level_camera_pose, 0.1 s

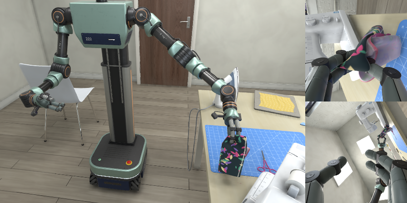R -442 469 839, 85 -18 -50, 40 83 38, 34, tips 0 -26 145, 12 24 147, -12 25 147. L 329 550 659, -8 49 -87, 5 87 48, 0, tips 0 9 145, 12 -5 142, -12 -4 143. Camera 1448, 0 48 88, 100 0 0
R390617460585482450540583538034t500500500i500500500m500500500 L582638415492549413505587548000t500500500i500500500m500500500

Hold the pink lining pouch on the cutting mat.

Rt500499500 L585645421494555417504583555000t500492497i500513492m500504499
